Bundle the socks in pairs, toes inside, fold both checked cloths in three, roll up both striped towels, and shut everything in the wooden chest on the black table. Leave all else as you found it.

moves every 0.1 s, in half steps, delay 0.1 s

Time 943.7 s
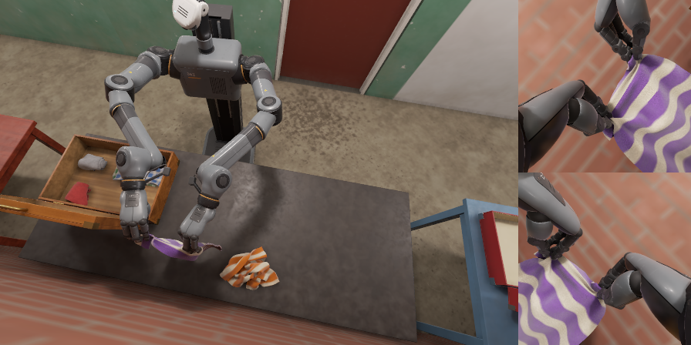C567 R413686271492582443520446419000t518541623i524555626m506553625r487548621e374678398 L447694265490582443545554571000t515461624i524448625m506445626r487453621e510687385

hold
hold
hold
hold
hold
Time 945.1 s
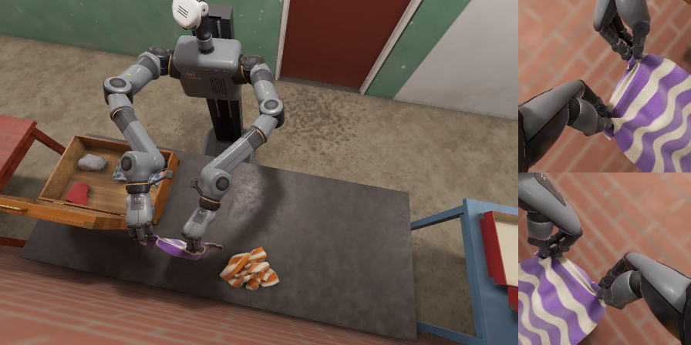C567 R414696273492584447520449416000t518541623i524555626m506553625r487548621e369681398 L448705268492584447544551574000t515461624i524448625m506445626r487453621e514691384

R503528538506500499500 L509530537504500498500
R503528541e466494514 L509532540506498499500
R505530539504500501500e468494515 L510532539506498499500
R505532539506500499500e470498515 L509534537506500499500
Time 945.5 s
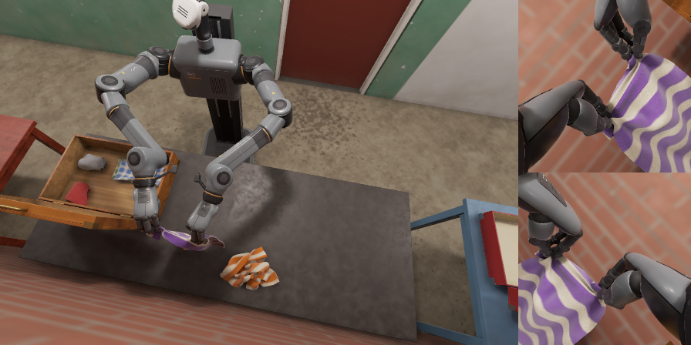C567 R415703281492586449520451415000t518541623i524555626m506553625r487548621e362681401 L449711276492586449544549575000t515461624i524448625m506445626r487453621e522693387

R503538541508500499500 L510540539507500498500e536502516
R504540544508500499500 L509544543508500499500
R504540547508500499500 L509542543508500499500
R505542548508500499500 L511544544508500499500
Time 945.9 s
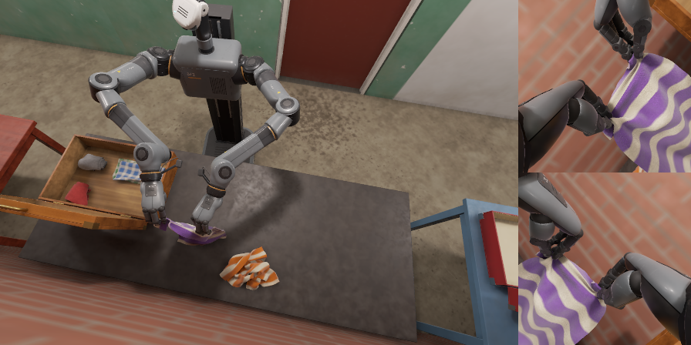C567 R416712290493588454520456413000t518541623i524555626m506553625r487548621e356682403 L450720285493588454545544577000t515461624i524448625m506445626r487453621e530695390

R504542547508502499500 L511544544510498497500
R505544545510502500500 L510546546510498497500
R505542545510500500500 L511546544510500497500
R504542547510500500500e480502512 L511546544511500499500
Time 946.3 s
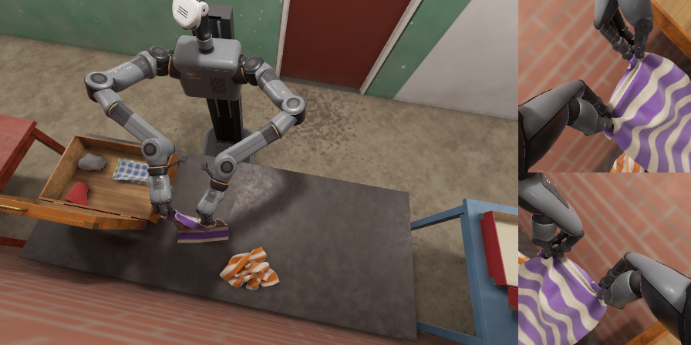C567 R418721300494591459519461410000t518541623i524555626m506553625r487548621e351684405 L452730295494591459546539580000t515461624i524448625m506445626r487453621e536697393

R504542547510500497500e482498513 L511544544510500497500
R504542547510500497500 L511546544508498499500
R504544547510500500500 L510546546508498499500
R504544544510500500500 L511544544510500497500
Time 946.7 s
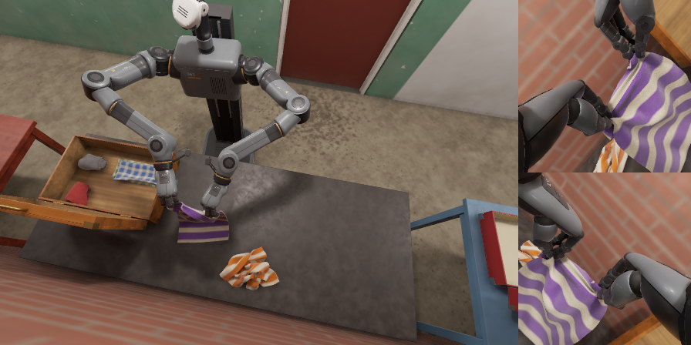C567 R419730310495594465519466408000t518541623i524555626m506553625r487548621e347684408 L453739305494593464546534582000t515461624i524448625m506446626r487453621e541699396

R505544545508500499500 L511546544510500497500e517500514
R504544547508500499500 L511546544510498497500
R504544547510500500500 L511544544510498497500
R504544547510500500500 L511546544510500497500
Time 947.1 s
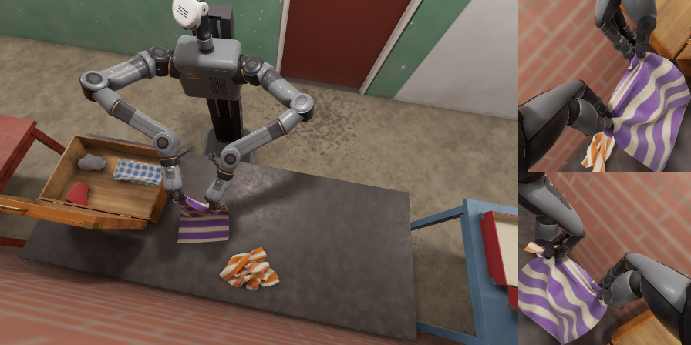C567 R421740320496596471519472406000t518541623i524555626m506553625r487548621e344687409 L455748315495595471546528584000t515461624i524448625m506446626r487453621e544700399

R505542545510502500500 L511546544510500497500
R505544545508500499500e489506507 L511546544510498497500
R504546547508500499500 L511548544510498497500
R502542545510500500500 L510544542508498499500
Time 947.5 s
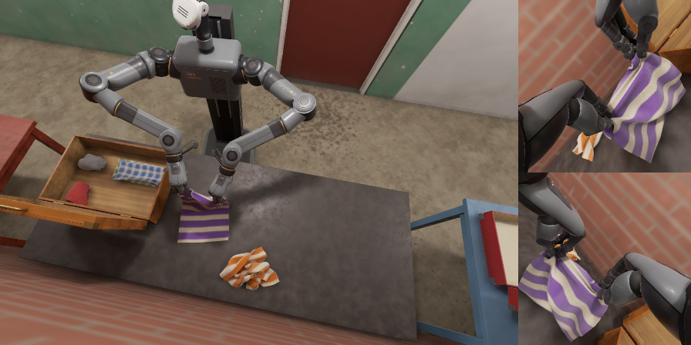C567 R422749329497597476519477404000t518541623i524555626m506553625r487548621e342689410 L456758324496597477546522586000t515461624i524448625m506446626r487453621e548703402

R502528530 L509530527506500499500
hold
hold
L504502498501498498500
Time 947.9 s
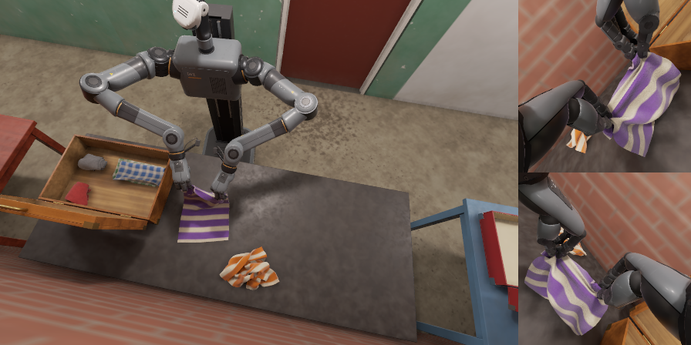C567 R423753333497598479519480404000t518541623i524555626m506553625r487548621e342690410 L457761328496598479547520586000t515461624i524448625m506446626r487453621e549704403

hold
hold
hold
hold
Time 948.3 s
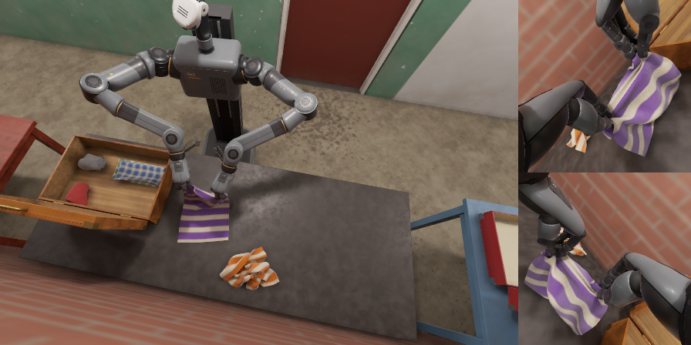C567 R423753333497598479519480404000t518541623i524555626m506553625r487548621e342690410 L457761328496598479547520586000t515461624i524448625m506446626r487453621e549704403

R499518520506500499500 L506520518504498498500
R503538538508500499500 L510540536507498498500
R503546548510502500500 L511550547510500497500
R505546548510502500500e494510501 L512548546510500497500
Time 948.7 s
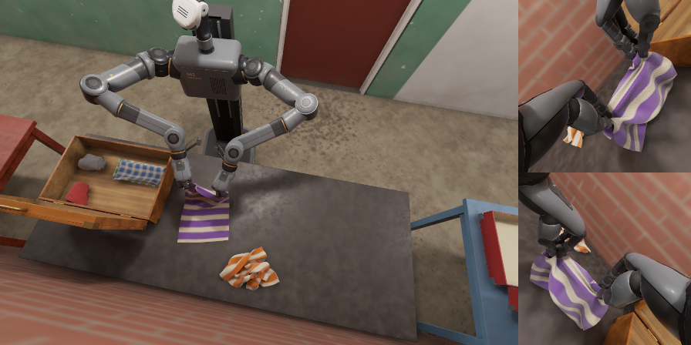C567 R424759340498599484518484403000t518541623i524555626m506553625r487548621e341693410 L458768335497599483547516587000t515461624i524449625m506446626r487453621e551706405

R505546548511500499500e497512500 L512548546510498497500
R505548548511500499500e494516501 L511550544510498497500
R504548547510500500500e496518499 L511550544510498497500
R505548548510500500500e497518498 L511550547511498496500
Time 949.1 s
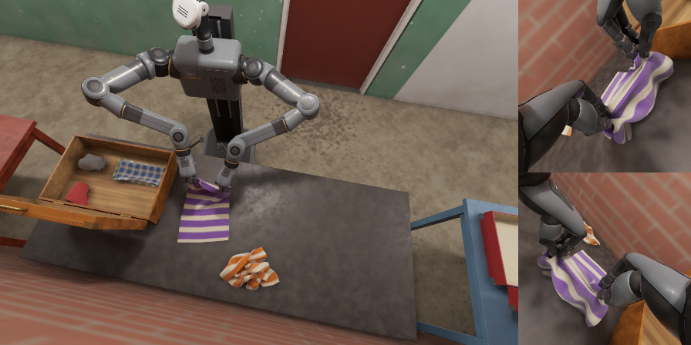C567 R425769350499600490518491402000t518541623i524555626m506553625r487548621e340696410 L459778345498599490547510588000t515461624i524449625m506446626r487453621e553709407

R505546548511500499500e498520499 L512548546510498497500
R505546548511500499500e498520499 L512548546510500497500
R504548549510500500500e496522499 L511550547511500499500
R504546547508500499500e498522499 L511548544510498497500
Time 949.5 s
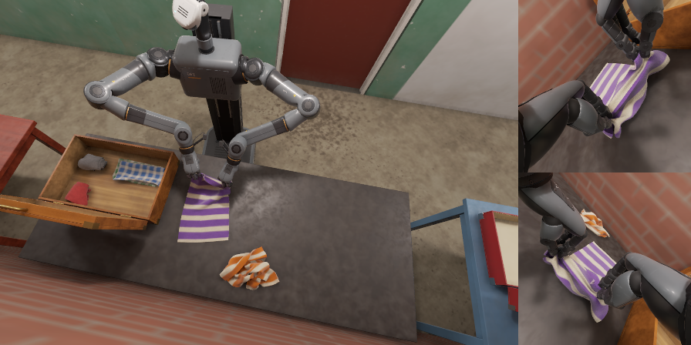C567 R427779360500600497518497402000t518541623i524555626m506553625r487548621e340701410 L461788355499600497547503588000t515461624i524449625m506446626r487453621e554713409

R503538541508500499500 L510540536510498497500
R504528534508500499500 L509528525510500497500
R504524531508500499500 L508524522508500496500e500500500
R502524530510500500500 L508522522507498498500
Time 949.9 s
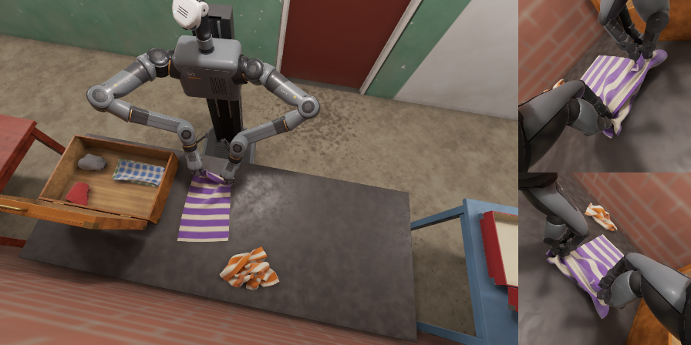C567 R428786368501600503518502402000t518541623i524555626m506553625r487548621e340705409 L462794362500600503547497588000t515461624i524449625m506446626r487453621e555715410

R501524531510500500500 L507522521507498498500
R501524531507500501500 L508524519507498498500
R501524531507500501500 L508524522507500498500
R502524527510500500500 L508522519510500497500
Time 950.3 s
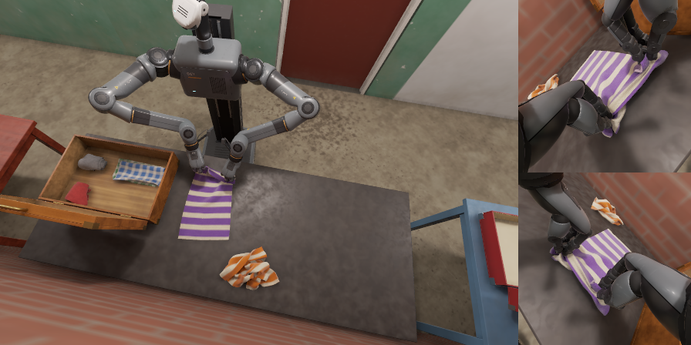C567 R429791374502600508518508402000t518541623i524555626m506553625r487548621e340708409 L463799367501600508547493588000t515461624i524449625m506446626r487453621e555716411

R499520507516498500500 L507518511515498497500
R495516483521498499500 L506514502519498495500
R492514471524500496500 L504512498522500495500
R492514471524500496500 L502512497522500495500
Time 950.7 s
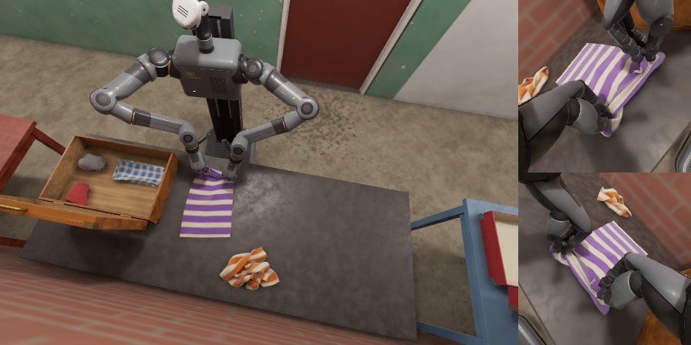C567 R429795373503598521518520404000t518541623i524555626m506553625r487548621e341707408 L463802369503598521547480586000t515461624i524449625m506446626r487453621e553715408

R493514474520500498500e513486490 L502508494519498495500
R495514478514500498500e514490488 L502506491515498497500e490494487
R496518479513500500500 L503506490512500497500e484490482
R496520479513500500500 L500508490512500497500e481490479
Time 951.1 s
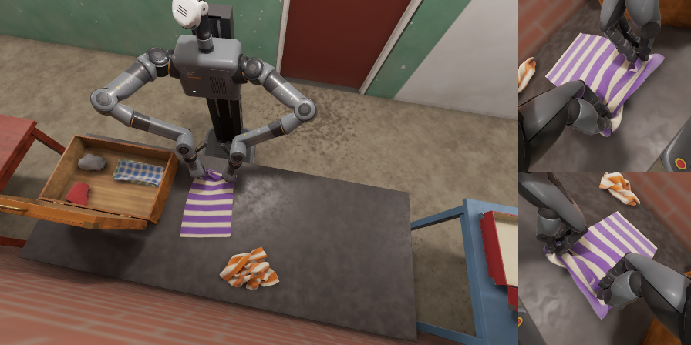C567 R428798368505594533519531407000t518541623i524555626m506553625r487548621e344706406 L463803368504595532546469583000t515461624i524449625m506446626r487453621e550713404

R495518478511500499500 L499506489512500497500
R495518478511500499500 L500506490512500497500
R496520479512500497500 L500506490512498497500
R498518480511500499500 L500506490511498496500
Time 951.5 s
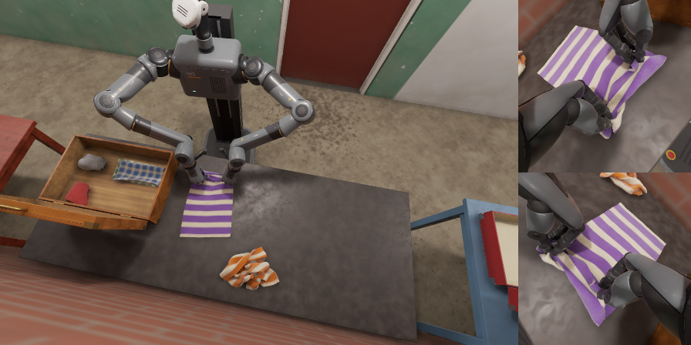C567 R427802364507591541519539410000t518541623i524555626m506553625r487548621e347707404 L463803366506591541545461580000t515461624i524449625m506446626r487453621e547712401

R497512488 L502504491507500498500
R497504495503498500500 L501504496
hold
R498500499
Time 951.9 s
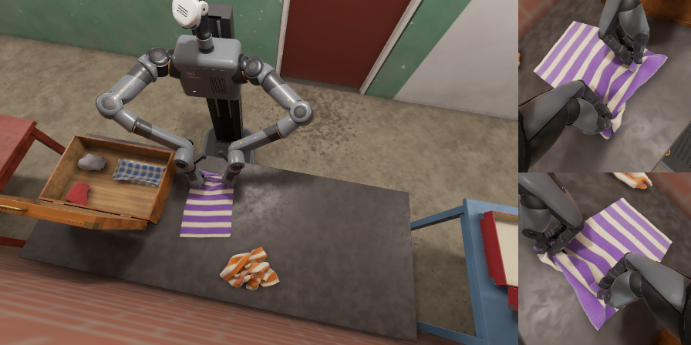C567 R427803362507590544520542411000t518541623i524555626m506553625r487548621e348708403 L463803365506590543545459579000t515461624i524449625m506446625r487453621e546712400

Rt505537479 Lt508459476m500515492
R498502499503500500500t503525487i498480491m500495495r499506501 L501504498503500500500t506471485i499515492m500507495r499493500
R498502499506500499500t500501498i500501498m500509499r499514501 L501504498506500499500t503497497i501495499m500492498r499484501
R498500496506500499500t499482501i502516500m500520500r498523500 L500504497507500498500t502517500i502481500m500484499r498476500
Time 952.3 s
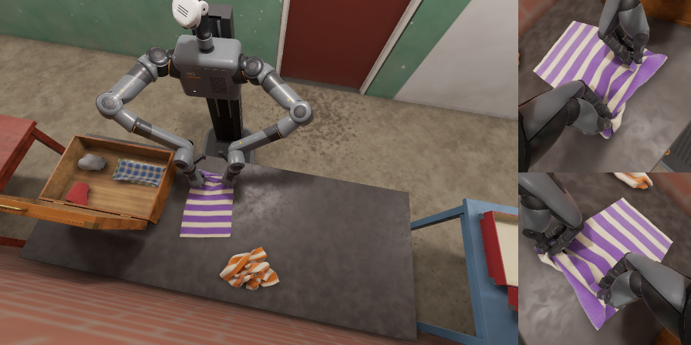C567 R427803362507589545520543412000t518541622i524556626m506555625r487553622e348708403 L463803365506589545545457578000t515461623i524447625m506444624r487447621e545712400

R498500496506500499500t499478501i502518498m500518500r498518500 L501502496507500498500t502520501i502479500m500484500
R500500497507500501500t499478501i502518498m500514500r499509499 L500502497507500498500t502522501i502479499m500481502r499488499
R501498498507500501500t499491500i501507499m500504500r499506499 L500502497506500499500t500510500i502483499m500483502r499492500
R501494496506500499500t500498500r500503499 L498502496506500499500t500502500i501486499m500484502r499493500
